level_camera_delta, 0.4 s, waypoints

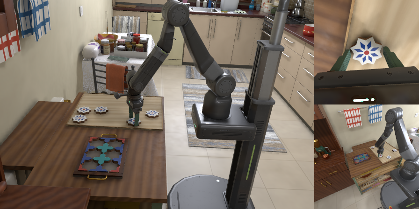R -82 758 1347, 0 100 0, -38 0 92, 77. Base. Camera 787, 2 44 90, 100 -5 0

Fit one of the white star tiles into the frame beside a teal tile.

R500500500500500500482 B500500500
